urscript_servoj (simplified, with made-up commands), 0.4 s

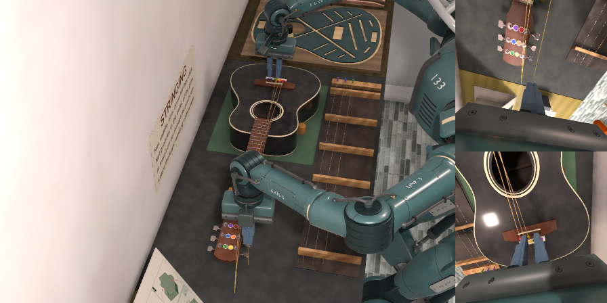R joints 93 47 -107 77 -84 75 119, 543 -323 827, 1 1 -100, 100 -2 1, 13. L joints 97 56 -106 92 90 -83 -51, 488 339 854, -1 9 -100, -100 -6 1, 0. Torso joints 323. Base. Camera 284 1339 2086, 17 -71 -69, -98 -22 -2
right: servoj([1.6259, 0.8271, -1.8681, 1.3358, -1.4732, 1.3156, 2.0827])
right: rq_move(224)
left: servoj([1.6867, 0.9799, -1.8451, 1.6107, 1.5664, -1.4504, -0.8884])
left: rq_move(255)
set_torso([0.323])
set_base([0.000, 0.000, 0.0000])

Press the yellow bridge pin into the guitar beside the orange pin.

right: servoj([1.5967, 0.8079, -1.8689, 1.3010, -1.4772, 1.2922, 2.0693])
left: servoj([1.6861, 0.9825, -1.8448, 1.6098, 1.5660, -1.4505, -0.8919])
set_base([0.000, 0.000, -0.0002])
